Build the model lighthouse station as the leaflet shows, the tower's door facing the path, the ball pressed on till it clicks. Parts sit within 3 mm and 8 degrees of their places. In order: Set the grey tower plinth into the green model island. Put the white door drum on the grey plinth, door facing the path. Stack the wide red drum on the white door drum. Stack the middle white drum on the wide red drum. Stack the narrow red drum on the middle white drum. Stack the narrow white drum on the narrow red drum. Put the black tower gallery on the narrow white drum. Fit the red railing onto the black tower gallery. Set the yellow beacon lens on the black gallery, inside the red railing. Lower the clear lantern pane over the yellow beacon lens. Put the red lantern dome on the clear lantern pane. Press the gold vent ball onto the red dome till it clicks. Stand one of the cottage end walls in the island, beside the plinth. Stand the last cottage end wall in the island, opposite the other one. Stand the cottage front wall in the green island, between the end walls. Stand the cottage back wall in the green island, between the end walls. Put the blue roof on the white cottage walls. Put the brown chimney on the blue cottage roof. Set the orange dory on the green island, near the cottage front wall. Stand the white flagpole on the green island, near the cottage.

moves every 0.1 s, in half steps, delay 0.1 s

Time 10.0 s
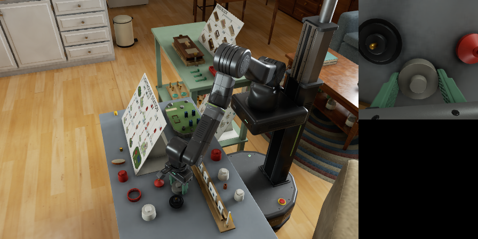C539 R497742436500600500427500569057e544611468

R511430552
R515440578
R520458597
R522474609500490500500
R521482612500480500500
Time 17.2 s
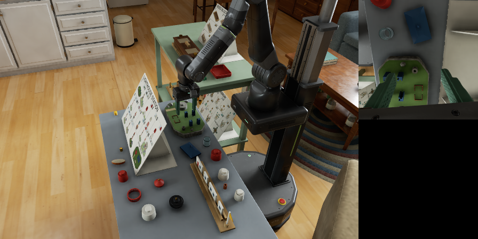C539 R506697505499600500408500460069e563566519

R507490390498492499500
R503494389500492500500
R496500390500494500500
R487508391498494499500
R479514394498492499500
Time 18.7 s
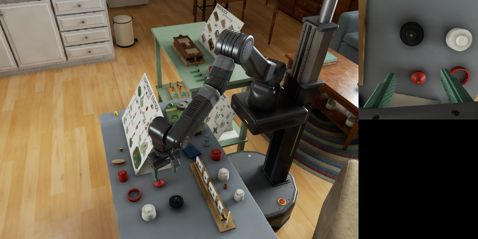C539 R483713425501600501418501443069e544604473

R445550430497494501500
R451550436497494501500
R463542454
R477532471499498502500
R489514489
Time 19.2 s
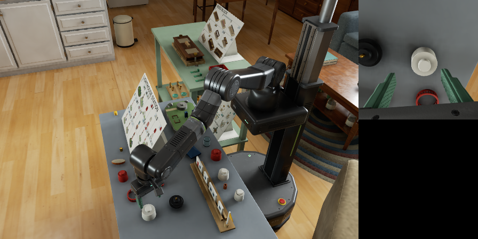C539 R470727408500600500421501439069e536633462

hold
R501498503
hold
hold
hold
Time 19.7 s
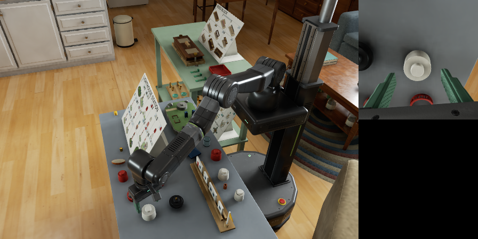C539 R468729406500600500421500438069e535637461

hold
R500496504
hold
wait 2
R503512503500504500500
R503528503500508500500
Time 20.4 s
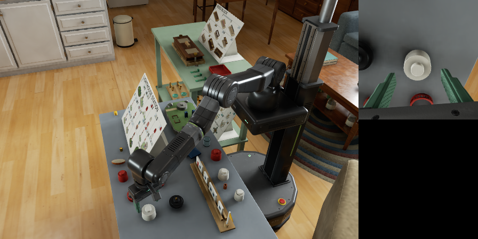C539 R468729406500600500421500438069e535636461

R504544502500510500500
R502548501498510499500
R501542503
R501530503
R501514503
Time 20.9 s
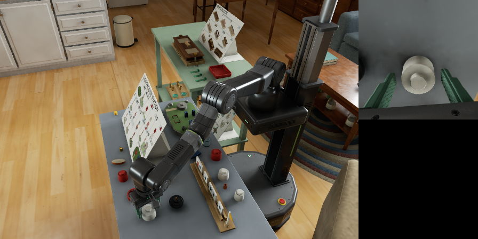C539 R469740406500600500417500444069e534643460

hold
hold
hold
R502498501500500500479
hold
hold
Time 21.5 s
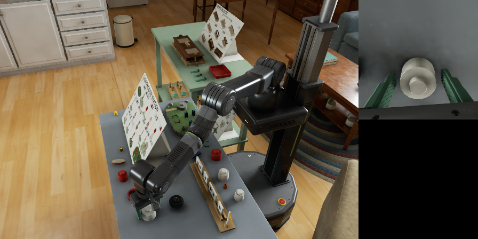C539 R469742406500600500417500444069e534645460

hold
hold
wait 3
R503476503500498500500
R502454505500494500500
R506426511500490500500
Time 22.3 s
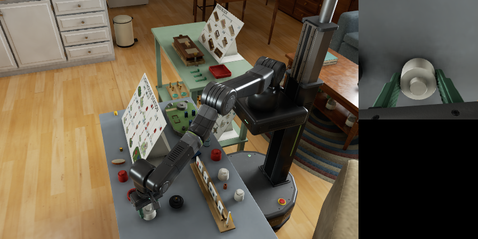C539 R469739406500600500418500443052e534644460

R513410521500488500500
R523402533500486500500
R534408549500484500500
R543422563500484500500
R549434575502484501500
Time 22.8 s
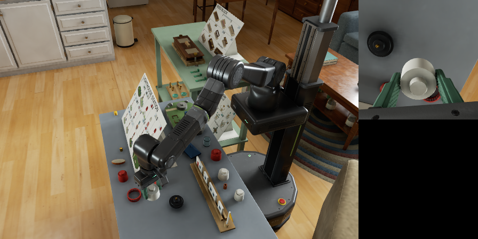C539 R474717414500600499426499433052e539620466

R554450583503484499500
R558462589501484498500
R559474592501486498500
R561480594500486500500
R558486595500484500500
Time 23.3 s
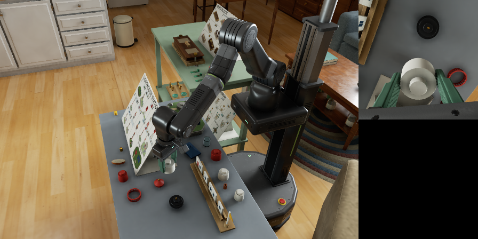C539 R489706437500600500436500423052e548594480

R555488598503484499500
R549492601503484499500
R543496605500484500500
R535500608500484500500
R528504609500486500500
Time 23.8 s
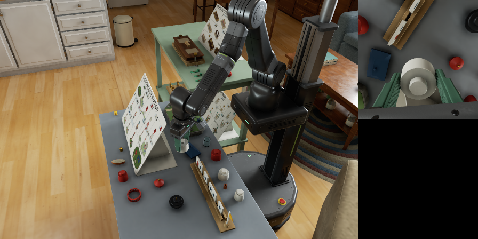C539 R502705464500600500448500414052e556579494

R520508608500488500500
R513512609503492499500
R504516610503496499500
R496518609
R493518610
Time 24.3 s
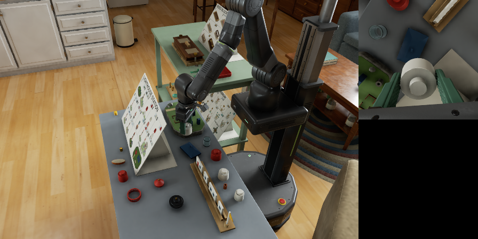C539 R506708493500600500455500411052e556573507

R493520610
R493518610
R493518610
R493516610
R493514610
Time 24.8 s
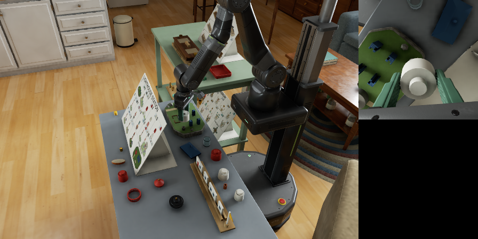C539 R504714522501600500455500411052e548573520

R496514609
R498514610
R497512611
R496512609
R496518604
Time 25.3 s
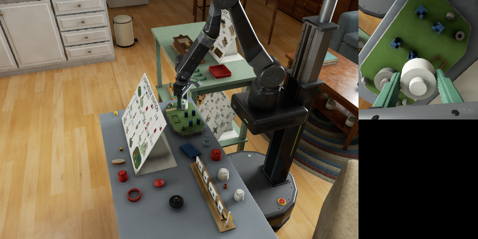C539 R502718551500600500455500411052e541575536

R498522594
R500526569
R500526541
R499516517
hold
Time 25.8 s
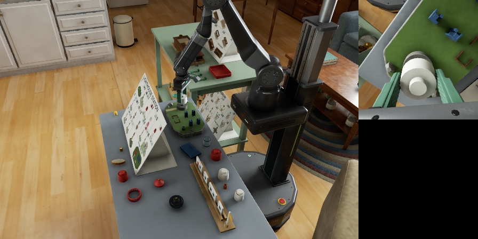C539 R502724570501600500455500411052e534581549

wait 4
R501498498
hold
hold
hold
R503508497
R505518498499502502500
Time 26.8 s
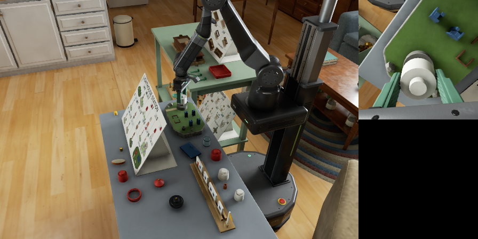C539 R502725570500600501455501411052e533581550

R503518499
R503514499
R503512499
R503510499
hold
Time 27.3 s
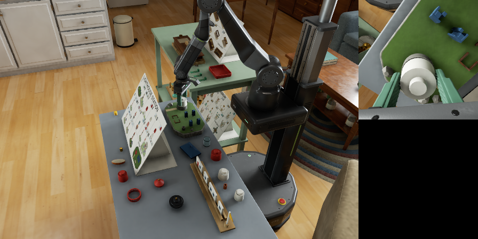C539 R502729570500600500454500411052e530584550

hold
R503500499498500499517
hold
R503502499500500500500
hold
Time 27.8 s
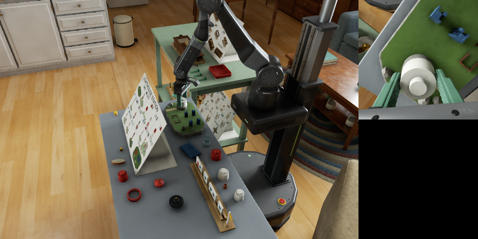C539 R502730570500600499454500411063e529585550

hold
hold
R502478501
R503456499
R504428495500498500500
R506414490499496497500
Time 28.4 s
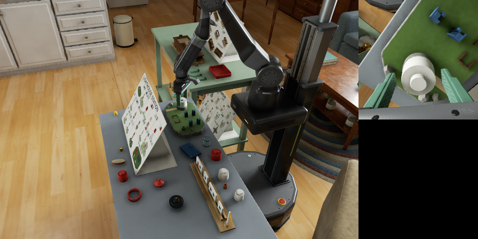C539 R502726570500600500454500411069e533582550

R514414478498494495500
R522430463498494495500
R530460443498494495500
R539490427498496495500
R542512414498494495500
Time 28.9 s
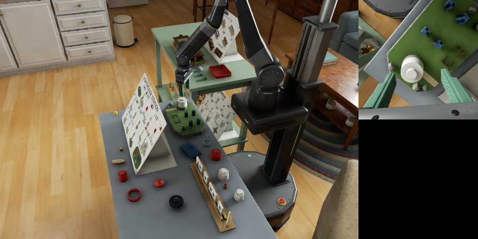C539 R506707562503600498459500409069e549570544

R545520406498494495496
R546524404498494495500
R546524404498494495500
R544522404496494494500
R543522401496494494500
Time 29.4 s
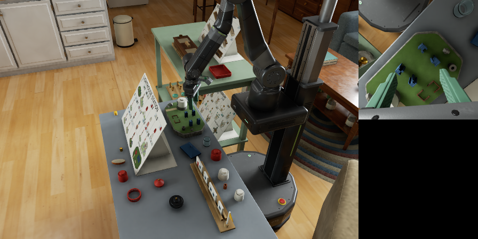C539 R518712538508600498464501407065e551570530

R541522400495492496500
R541522400495492496500
R542520403496494494500
R542520403498494495500
R542520403498494495500
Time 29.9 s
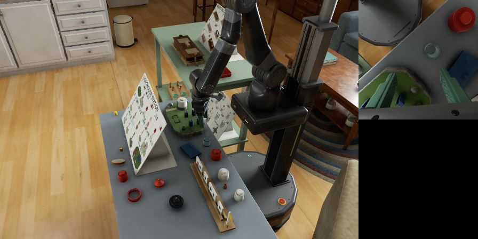C539 R529718511513599496470500405065e552572513

R542522403496494494500
R542524409496494494500
R538528418498494495500
R527530440498496495500
R515528463
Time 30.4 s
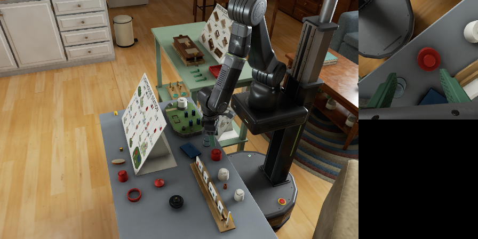C539 R540725487518598496476501403065e557578495

R506516485
hold
hold
hold
hold
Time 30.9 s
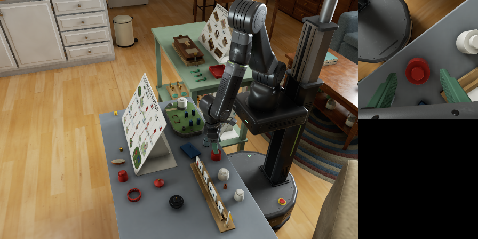C539 R542728482519598496476500403065e556581490

hold
R501500503
hold
hold
R501498503
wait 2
R501514503
R501530503499498502500
R501544503
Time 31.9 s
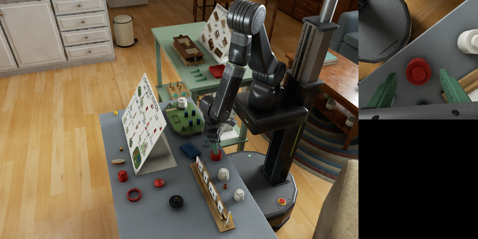C539 R542731482519598495476500403065e555582489

R501548503
R501544503
R501532503
R502518501
hold
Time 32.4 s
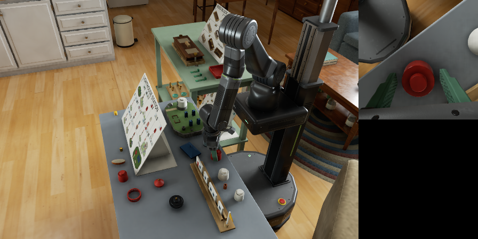C539 R542741482519598495477500403065e548592482

hold
R501498503
R501498503500500500479
hold
hold
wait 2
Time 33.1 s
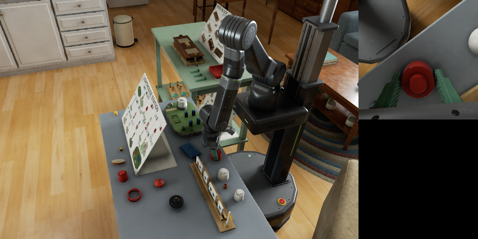C539 R542742482519598495477500403048e548592482

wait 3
R501480503500502500500
R500456506500504500500
R494434519500508500500
R487424536500512500500
R476430557500514500500
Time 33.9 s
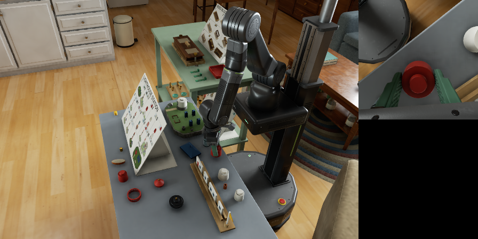C539 R541734484519598495474500403048e552585488

R468446578500512500500
R461464590500514500500
R459476598500514500500
R457480599500514500500
R457480599502514501500
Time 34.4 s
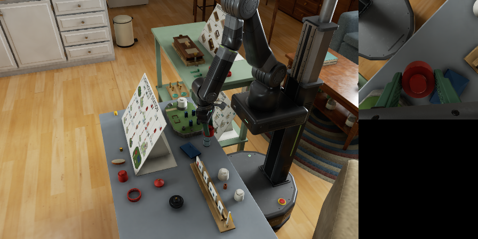C539 R532721504518598492461499408048e551575509

R456480596502514501500
R456482596502514501500
R453482597500514500500
R453482597500514500500
R455484598502514501500
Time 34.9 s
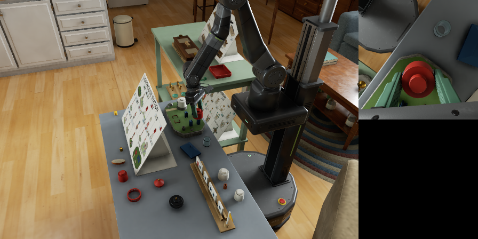C539 R520715530517598489449499414048e546573529

R456486596502514501500
R456488596502514501500
R456490596502514501500
R459496593500512500500
R463506584500512500500
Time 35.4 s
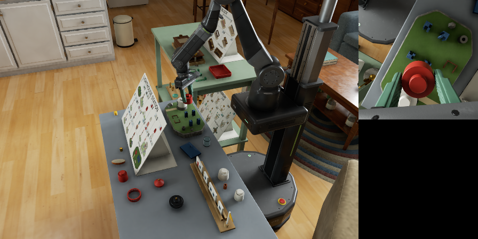C539 R508712556515598487438499421048e543574545

R475516561502508501500
R486522533502506501500
R495514513
hold
R503498499
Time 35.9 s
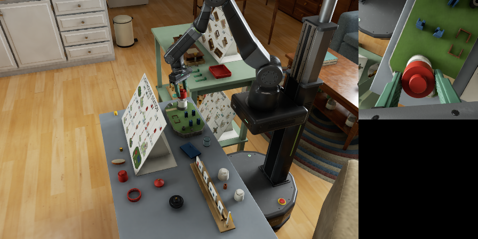C539 R502716570515598486433500426048e536579554

hold
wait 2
R503498497
hold
R502498496
hold
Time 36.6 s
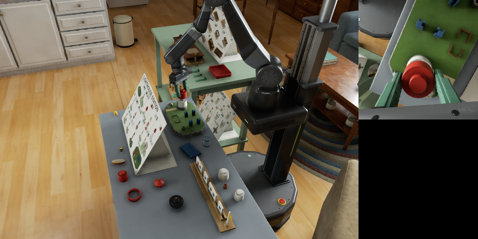C539 R502716570514598486433500426048e537579554

hold
hold
R503508499
R504516500
R503518499
R503514499
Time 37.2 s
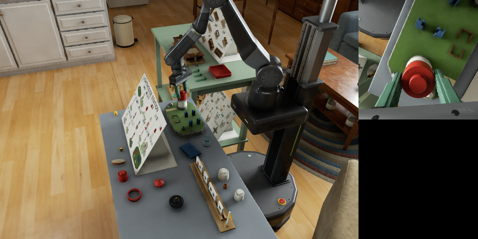C539 R502718570514598486433500426048e535580554

R503512499
R503508499
R503504499
hold
hold
R503500499500500500517
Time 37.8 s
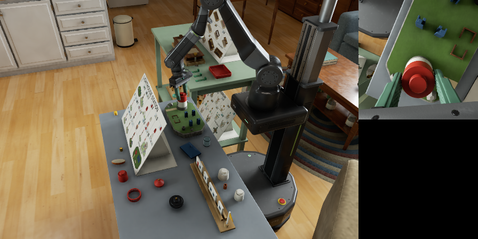C539 R502721570514598487433500426048e533582554

hold
hold
hold
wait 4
R503478499
R503452499
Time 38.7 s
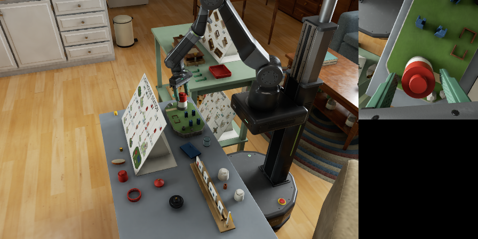C539 R502721570515598486433500426065e533582554

R504422495
R506406490
R511408474500498500500
R518424456500496500500
R528452433500496500500
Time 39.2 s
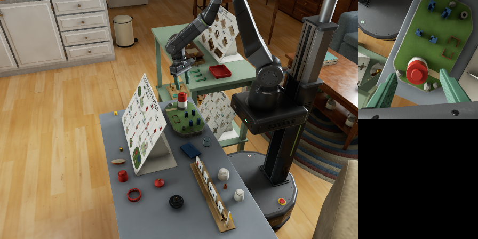C539 R504700566514598487434499425065e547571550

R534480419500496500500
R539508406501494498500
R541524400499494497496
R542530398498494499500
R542530398499494502500
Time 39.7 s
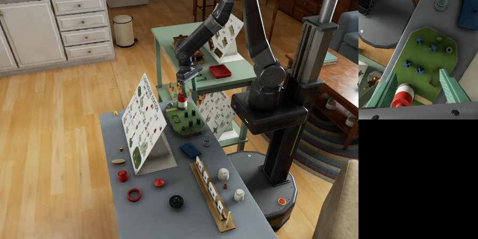C539 R513699542516598488437500422065e557566539

R543530397500494500500
R543528397498494499500
R541528396498496499500
R540528398497496501500
R541528396498494499500
